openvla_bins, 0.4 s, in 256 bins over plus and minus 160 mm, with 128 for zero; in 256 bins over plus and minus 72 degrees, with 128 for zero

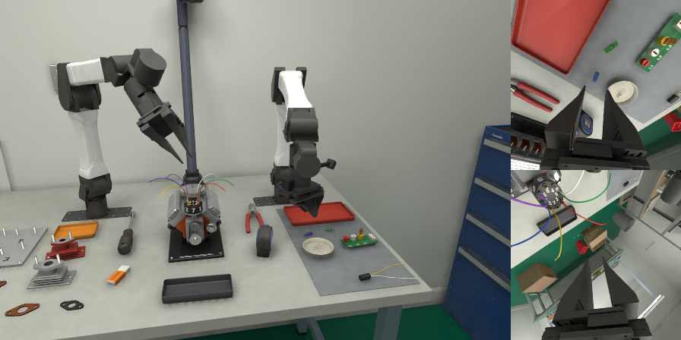R -159 -31 806, 55 79 -26, 82 -56 3, 22. L 152 112 987, 1 94 34, 56 28 -78, 34. Camera 532, 0 -93 -35

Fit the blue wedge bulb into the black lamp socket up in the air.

178 120 141 119 133 118 76 111 157 124 128 143 134 117
